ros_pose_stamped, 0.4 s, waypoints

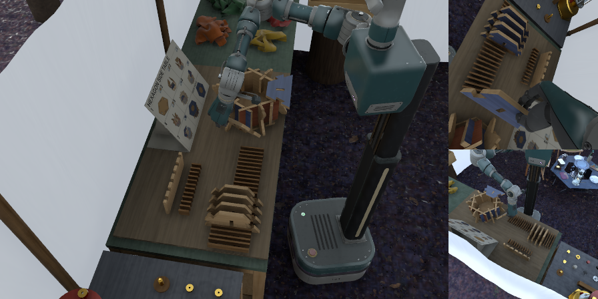R 514 -98 1057, -10 -57 -82, 55 65 -52, 7, tips 15 34 124, 24 56 126, 7 56 125, -10 42 56, -22 42 51. Base. Camera 570 966 2191, -3 -63 -78, -100 9 -4
pose: {position: {x: 0.5145, y: -0.0983, z: 1.0573}, orientation: {x: 0.289, y: 0.908, z: -0.300, w: 0.039}}
gripper: {position: 0.0069}
thumb: {thumb_x: 0.0151, thumb_y: 0.0340, thumb_z: 0.1241}
index: {index_x: 0.0243, index_y: 0.0556, index_z: 0.1258}
middle: {middle_x: 0.0068, middle_y: 0.0562, middle_z: 0.1251}
ring: {ring_x: -0.0101, ring_y: 0.0422, ring_z: 0.0561}
little: {little_x: -0.0218, little_y: 0.0418, little_z: 0.0507}
base: {forward: 0.0000, left: 0.0000, turn_left: 0.000}

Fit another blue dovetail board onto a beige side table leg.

pose: {position: {x: 0.4614, y: -0.2086, z: 1.0540}, orientation: {x: 0.290, y: 0.830, z: -0.476, w: -0.033}}
gripper: {position: 0.0000}
thumb: {thumb_x: 0.0174, thumb_y: 0.0514, thumb_z: 0.1181}
index: {index_x: 0.0215, index_y: 0.0472, index_z: 0.1225}
middle: {middle_x: 0.0058, middle_y: 0.0492, middle_z: 0.1221}
ring: {ring_x: -0.0102, ring_y: 0.0427, ring_z: 0.0560}
little: {little_x: -0.0214, little_y: 0.0418, little_z: 0.0506}
base: {forward: 0.0000, left: 0.0001, turn_left: 0.000}
